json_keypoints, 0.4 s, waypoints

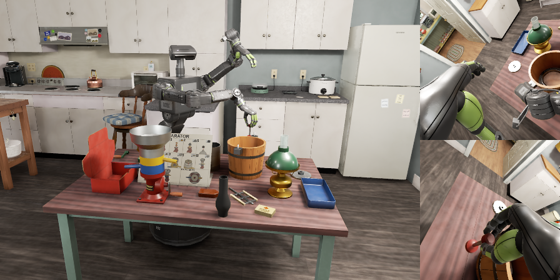R 566 68 250, 1 0 -100, 95 31 1, 16, tips 15 32 124, 22 62 125, 4 63 125, -13 57 122, -27 59 110. L 483 82 609, 0 0 -100, -100 0 0, 96, tips 15 29 113, 21 -122 114, 4 -122 115, -13 -123 111, -29 -119 91. Base. Camera 1537 -1629 748, -58 76 -30, 79 61 1
{"right": {"points": [564.8, 67.7, 369.6, 548.8, 62.3, 249.5, 582.9, 73.4, 249.8], "thumb": [14.9, 31.9, 123.9], "index": [21.7, 62.3, 125.3], "middle": [3.7, 63.1, 125.5], "ring": [-12.7, 56.9, 121.5], "little": [-27.5, 58.7, 109.7]}, "left": {"points": [483.2, 82.2, 729.3, 425.3, 82.1, 609.3, 541.3, 82.1, 609.4], "thumb": [15.1, 28.6, 113.3], "index": [20.7, -121.6, 114.1], "middle": [4.3, -122.1, 114.9], "ring": [-12.5, -122.8, 111.3], "little": [-28.8, -118.7, 90.6]}, "base": [0.0, 0.0, 0.000]}

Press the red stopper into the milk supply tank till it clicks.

{"right": {"points": [539.5, -55.0, 450.0, 528.8, -56.8, 330.0, 550.2, -53.8, 330.0], "thumb": [16.5, 47.3, 118.9], "index": [20.3, 53.5, 122.6], "middle": [4.2, 58.2, 123.4], "ring": [-12.7, 56.8, 121.5], "little": [-27.4, 58.7, 109.7]}, "left": {"points": [483.0, 80.3, 729.7, 425.1, 80.5, 609.7, 541.1, 80.6, 609.8], "thumb": [15.5, 28.8, 113.1], "middle": [4.3, -122.0, 114.9], "ring": [-12.9, -122.6, 111.9], "little": [-28.5, -118.7, 91.4]}, "base": [-0.1, 0.0, 0.000]}
